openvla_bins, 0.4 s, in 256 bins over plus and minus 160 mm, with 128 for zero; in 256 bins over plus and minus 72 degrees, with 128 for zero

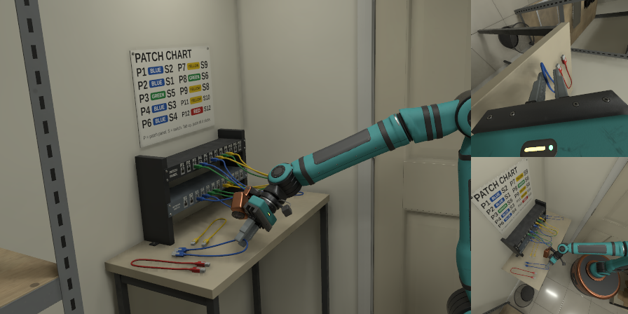R 17 237 1362, -59 75 -31, -40 -60 -69, 16. Camera 599, -6 -97 -23

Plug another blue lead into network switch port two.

126 125 127 130 129 127 38
